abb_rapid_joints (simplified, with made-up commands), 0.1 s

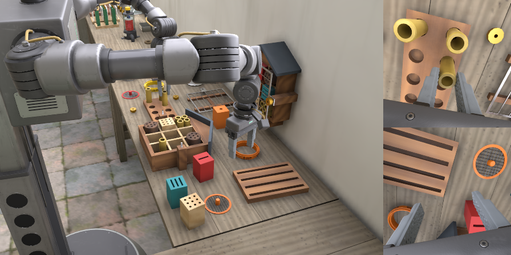R joints 97 20 -116 83 -68 9 34, 581 -197 948, 0 0 -100, -87 -49 0, 74. L joints 94 50 -124 113 -60 -9 -114, 433 361 882, 0 0 -100, 99 11 0, 25. Torso joints 800. Base. Camera 231 -1013 1585, 19 82 -54, 97 -23 0
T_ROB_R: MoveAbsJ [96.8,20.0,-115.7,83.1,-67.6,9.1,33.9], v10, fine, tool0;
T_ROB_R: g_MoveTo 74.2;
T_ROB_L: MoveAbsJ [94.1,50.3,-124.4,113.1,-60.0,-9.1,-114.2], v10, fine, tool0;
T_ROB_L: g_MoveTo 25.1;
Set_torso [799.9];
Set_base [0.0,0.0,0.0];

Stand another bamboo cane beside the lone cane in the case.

T_ROB_L: g_MoveTo 0.0;
